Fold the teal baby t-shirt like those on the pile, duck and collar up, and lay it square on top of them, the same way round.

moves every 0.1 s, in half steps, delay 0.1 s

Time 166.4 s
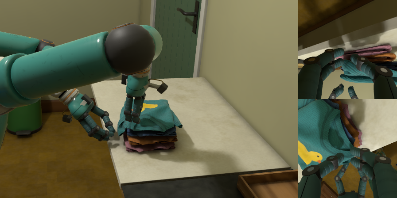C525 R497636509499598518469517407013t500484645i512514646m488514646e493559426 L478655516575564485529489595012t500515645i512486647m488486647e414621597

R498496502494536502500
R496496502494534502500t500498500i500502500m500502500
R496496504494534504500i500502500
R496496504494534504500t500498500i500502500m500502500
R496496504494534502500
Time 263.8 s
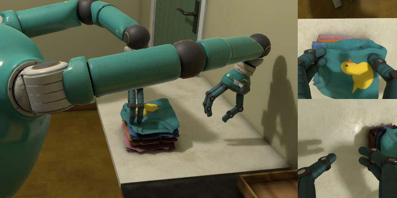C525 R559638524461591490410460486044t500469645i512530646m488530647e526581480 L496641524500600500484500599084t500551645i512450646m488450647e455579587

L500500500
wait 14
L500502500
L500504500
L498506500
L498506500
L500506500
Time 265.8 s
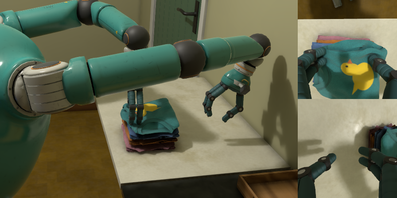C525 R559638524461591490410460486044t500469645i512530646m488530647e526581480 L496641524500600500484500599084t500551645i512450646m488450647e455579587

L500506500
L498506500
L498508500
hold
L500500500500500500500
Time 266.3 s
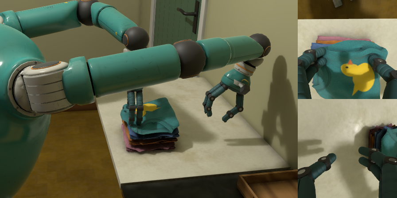C525 R559638524461591490410460486044t500469645i512530646m488530647e526581480 L496642524500600500484500599084t500551645i512450646m488450646e455580587

hold
hold
hold
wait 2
L498488500502500502500
L498476500t500499500i500501500m500501501
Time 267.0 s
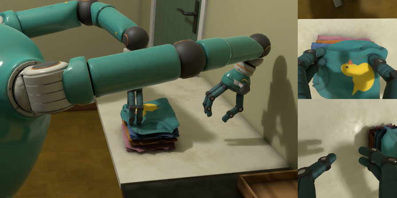C525 R559638524461591490410460486044t500469645i512530646m488530647e526581480 L496642524501600500484500599084t500551645i512450646m488450646e455579587

L498472500
L498474502t500498500m500501500
L498480504t500495501i500504501m500503500
L500486504500500502500t500497500i500504500
L498492504t500496500i500505500m500503500
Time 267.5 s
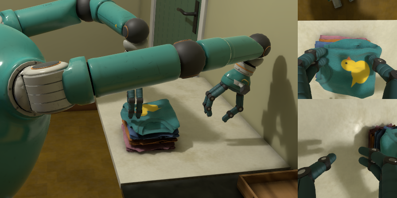C525 R559638524461591490410460486044t500469645i512530646m488530647e526581480 L495636525500600501484499599080t500549646i512451646m488451647e454576587

L496496506t500488499i500510500m500509500
L496496510t500498500i500504500m500504500
L495498514t500497500i500505500m500505500
L495498516t500497500i500504500m500505500
L495498514i500505500m500509500
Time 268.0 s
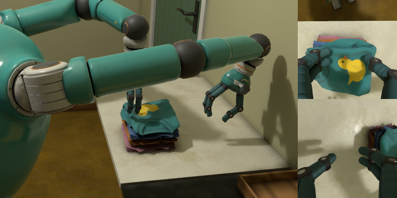C525 R559638524461591490410460486044t500469645i512530646m488530647e526581480 L494634527499600501484499599066t500542646i512460647m488458647e453575589

L495498514t500495500i500505500m500505500
L495500512t500495500i500505500m500505500
L496500510t500495500i500505500m500505500
L498500506t500495500i500505500m500505500
L500502502t500498500i500502500m500502500
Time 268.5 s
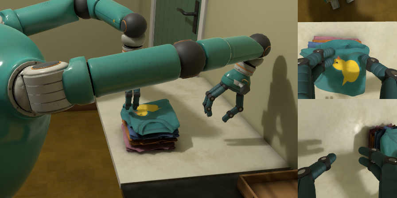C525 R559638524461591490410460486044t500469645i512530646m488530647e526581480 L493634531499600501484499599051t500535645i512467647m488466647e451575592

L500506500t500490498i500508499m500508498
L500510500t500497499i500502499m500503499
L500514500t500492499i500507499m500507499
L500518500t500502501i500499501m500499501
L500522500i500499501
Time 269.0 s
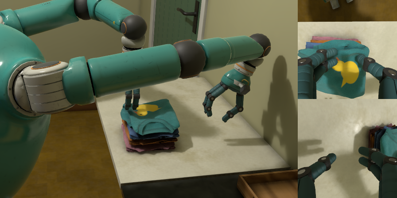C525 R559638524461591490410460486044t500469645i512530646m488530647e526581480 L493636531499600501484499599037t500527644i512473646m488473646e451576593

L500524500
L500522500
L500514500
hold
hold
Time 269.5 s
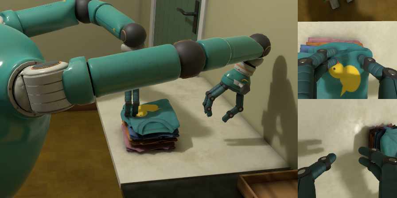C525 R559638524461591490410460486044t500469645i512530646m488530647e526581480 L493641531499600501484499599039t500529645i512472647m488472647e452579593

hold
hold
hold
L502500502
hold
Lt500501501m500499500
hold
hold
Lt500501500
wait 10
Lt500501499m500499499
hold
hold
Lm500499500
Li500501500
L500502500t500497500i500504499m500502500
L500504500t500493499i500506499m500505500
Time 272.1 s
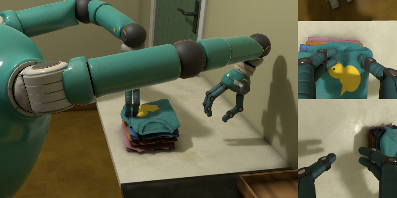C525 R559638524461591490410460486044t500469645i512530646m488530647e526581480 L493641531499600501484499599041t500530645i512472647m488472646e452579593

L500506500500500498500t500492498i500507498m500506499
L500506500t500494499i500505499m500504500
L500504500t500498500
L500506500t500500501i500500501
L500506500t500501501
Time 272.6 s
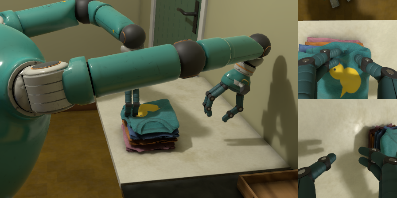C525 R559638524461591490410460486044t500469645i512530646m488530647e526581480 L493642531500600501484500599027t500522644i512479645m488476646e451580593

L498506500498500500500t500501501m500500501
L498508500t500501501
L500508500500500500500t500501501
L500500500
hold
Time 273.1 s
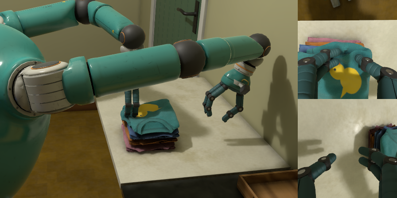C525 R559638524461591490410460486044t500469645i512530646m488530647e526581480 L493642531501600500484501599029t500523645i512479646m488477646e451580594

hold
hold
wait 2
L498492502
L498482502500500502500
L498474502
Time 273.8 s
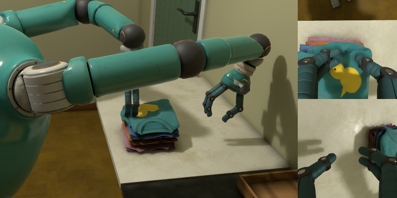C525 R559638524461591490410460486044t500469645i512530646m488530647e526581480 L493641531500600500484500599029t500524645i512479646m488476646e451579594

L498472500
L496470498502502498500t500502500i500498500m500499500
L496470498504502494500t500503500i500496500m500498500
L496468496502504494500t500507500i500491500m500493500
L494466494502504494500t500504500i500494500m500496500
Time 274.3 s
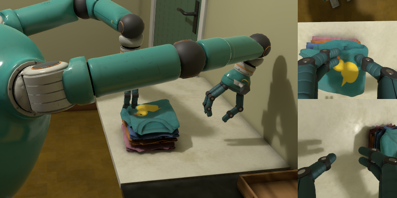C525 R559638524461591490410460486044t500469645i512530646m488530647e526581480 L492634531502600501485499599032t500526645i512477646m488476647e450575593

L492464494502504492500t500508500i500491500m500492500
L490464494502504492500t500504500i500496500m500496500
L488464493502504494500t500509500i500491500m500491500
L488462491504504494500t500504500i500496500m500496500
L488462491504502494500t500510500i500490500m500490500
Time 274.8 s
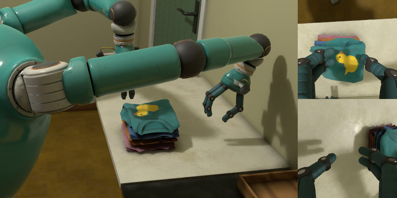C525 R559638524461591490410460486044t500469645i512530646m488530647e526581480 L490624529509600502488499599051t500535645i512467646m488467647e448569594

L488462491502502494500t500507500
L492476494
hold
L500500500
hold
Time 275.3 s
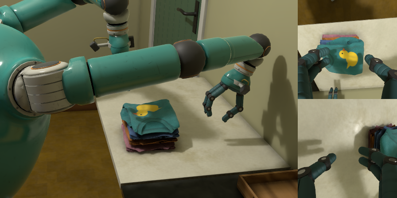C525 R559638524461591490410460486044t500469645i512530646m488530647e526581480 L488617528513599504490498599069t500544645i512458646m488457647e447564593

R500498500t500497500i500503500m500502500 L498500504t500501500i500499500m500499500
R494484498502500496500 L489494525500504500500
R488470499502498494500t500496500i500504500m500504500 L478488547500506500500t500502500i500498500m500498500
R486464499502498492500t500496500i500504500m500504500 L473486553500506500500
R484468499504500492500t500496500i500504500m500504500 L475488553500504500500t500502500i500498500m500498500
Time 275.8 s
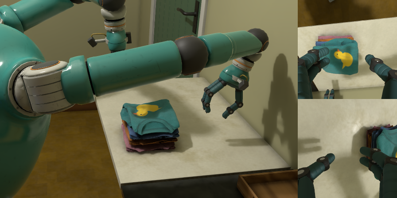C525 R558634523464593491409463484050t500466645i512533646m488533647e527577476 L485615534513599503493498600072t500545645i512456646m488456647e443564598

R484468497504500492500t500496500i500505500m500504500 L476490551502504500500
R482468497502498494500t500496500m500504500 L478490549502506500500i500498500
R480470497502498494500t500495500i500505500m500505500 L478488547500506502500t500501500m500499500
R480472497504498492500 L478488545500506502500t500501500m500499500
R480474497504498492500t500495500i500505500m500505500 L480490543502506500500t500501500
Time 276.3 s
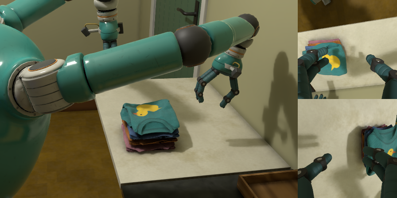C525 R553626523471595493406470483062t500460645i512539646m488539647e526569467 L478612548513599503498497600075t500547645i512454646m488455647e433564609

R478476497502500494500m500504500 L482492539502504500500t500502500i500499500m500498500
R476480497502500494500t500495500i500505500m500506500 L484492537500504500500t500501500
R476482497502498492500m500504500 L486492535500506500500t500501500i500498500
R476484497500498492500t500495500i500506500m500505500 L485492531502506502500
R474486495498498492500i500504500 L487492527502506502500
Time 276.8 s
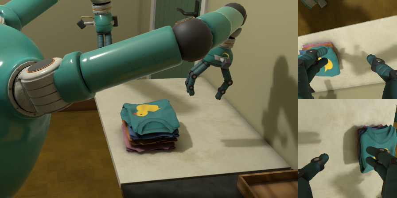C525 R547620522479598494404478481075t500454645i512545646m488545647e525563459 L474609559514599503503497600078t500548645i512453646m488453647e423565616

R472486495498498492500t500495500i500506500m500505500 L489494525500506500500
R470486497498498494500i500503500 L491496522500504500500t500501500m500499500
R468484498498498494500t500495500i500505500m500506500 L493496516502504500500
R468486496498498492500t500497500i500503500m500503500 L495496512502506500500
R466486496498498492500t500494500i500506500m500506499 L496498508500506500500
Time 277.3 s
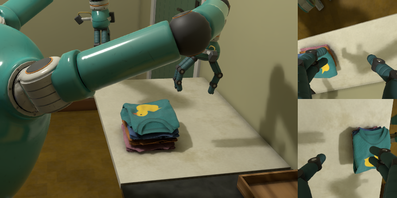C525 R539616521486599492403485479088t500447645i512552647m488552647e523559455 L471608565514599503508496600079t500549645i512452646m488452647e418566620

R464488498498500492500t500498500i500503500m500502499e490478492 L496500506500504500500
R462488498498500492500t500494500i500506500m500506500
R460490496498498492500t500498500i500502500m500502500
R460492496498498492500t500494500i500506500m500506500
R458492496498498494500t500498500i500502500m500502500
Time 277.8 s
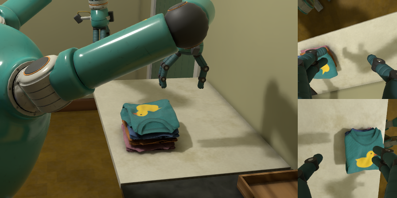C525 R529613520495599490403493478099t500441645i512557647m488557647e521554452 L471608566514599503511495599079t500549645i512452646m488452647e416566621

R456494496496498494500t500494500i500506500m500506500
R456494496496498492500t500498500i500502500m500502500
R454496496498498492500t500493500i500507500m500507500
R456498496498498494500t500495500i500505500m500505500
R472498497498500496500
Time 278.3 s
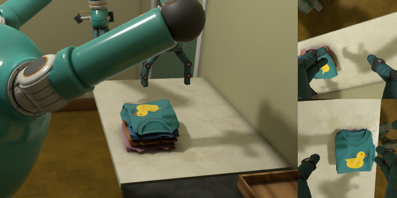C525 R517611519502599487403499477114t500434645i512565647m488565647e519550452 L471608566514599503511495599079t500549645i512452646m488452647e416566620

R492500498 L500500500500502500500
hold
hold
R493514518502500502500t500504500i500496500m500496500
R486528537504500502500t500505501i500498501m500497501
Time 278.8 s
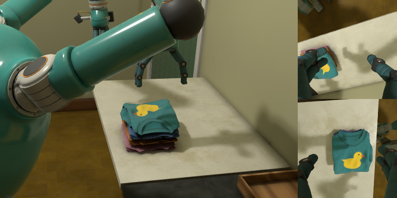C525 R514612519503599486403500477118t500432645i512567647m488567647e518549452 L471608566514599503512495599079t500549645i512452646m488452647e416566620

R484534543506500502500t500504500i500498500m500497500e502504534
R484534539506500504500t500503500i500496500m500495500e501504530
R486532535506500504500i500497500m500496500
R488532533506500502500t500502500i500496500m500496500
R489530529506500502500t500503500i500496500m500496500
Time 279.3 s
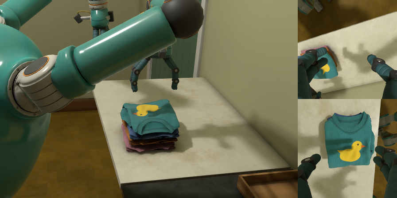C525 R510621529501600491403499477107t500438646i512562647m488561647e519551460 L471607566514599503512495599079t500549645i512452646m488452647e416566620

R491530522506500502500m500496500
R493530516506500502500t500503500i500496500m500496500
R495530512504500502500t500503500i500496500m500496500
R496530510504500504500t500503500
R498528508t500503500i500496500m500497500
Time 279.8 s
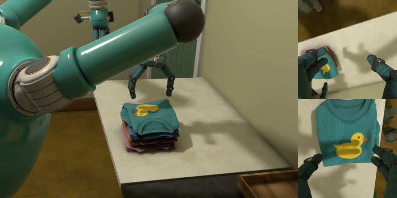C525 R508629535499600496403498477096t500442646i512556647m488555647e521554465 L471608566514599503512495599079t500549645i512452646m488452647e416566620

R498526504t500503500
R498528504502500502500t500503500
R498526504t500501500m500498500
R500526502502500502500t500505500i500496500m500495500
R500526502t500501500i500500499m500499500
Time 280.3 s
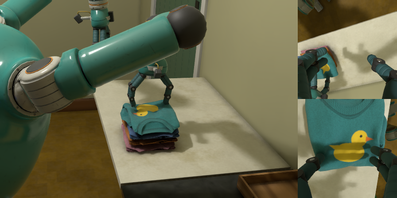C525 R507637536497600498403497477090t500445646i512553647m488552647e522558466 L471608566514599503512495599079t500549645i512452646m488452647e416566621

R500522500502500502500t500504500i500497500m500497500
R500514500t500499500i500501500m500502500
R500504500502500500500
hold
hold
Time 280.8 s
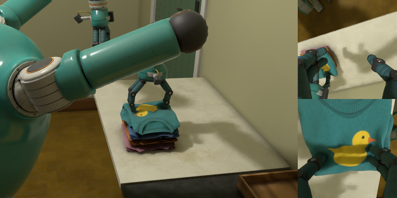C525 R507640536496600499403496477087t500447646i512552647m488551647e523561466 L471608566514599503512495599079t500549645i512452646m488452647e416566621

hold
R500502500
R500506500
R500508500
R500506500
R500506500e496494504
R500508500e496496506
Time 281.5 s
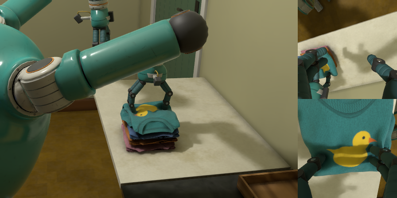C525 R507641536496600500403496477088t500447646i512552647m488552647e524561466 L471608566514599503512495599079t500549645i512452646m488452647e416566621

R500508500e500502504 Le498492498
R500510500e502506504
R500500500500500500500
Rt500499500m500501500
hold
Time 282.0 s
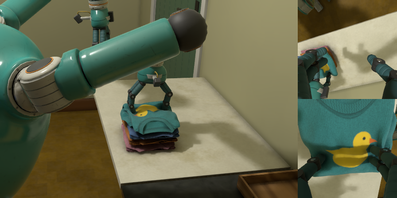C525 R507642536497600500403497477088t500447645i512552647m488552647e523560467 L471608566514599503512495599079t500549645i512452646m488452647e416565620

hold
hold
hold
R500492500
R500482500498498502500
R500476498
